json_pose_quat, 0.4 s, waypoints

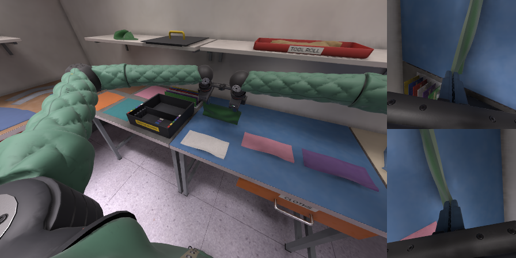R 812 77 875, 43 -1 -90, 90 -8 43, 2. L 826 246 875, 43 -2 -90, -90 8 -43, 2. Base. Camera 141 37 1273, 69 31 -66, 41 -91 0
{"right": {"position": [0.812, 0.077, 0.875], "rotation": [0.154, 0.719, 0.660, 0.156], "gripper": 0.002}, "left": {"position": [0.826, 0.246, 0.875], "rotation": [0.155, -0.660, 0.718, -0.154], "gripper": 0.002}, "base": [0.000, 0.000, 0.000]}

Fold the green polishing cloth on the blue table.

{"right": {"position": [0.782, 0.077, 0.846], "rotation": [0.156, 0.718, 0.659, 0.158], "gripper": 0.004}, "left": {"position": [0.796, 0.245, 0.847], "rotation": [0.158, -0.659, 0.718, -0.156], "gripper": 0.000}}
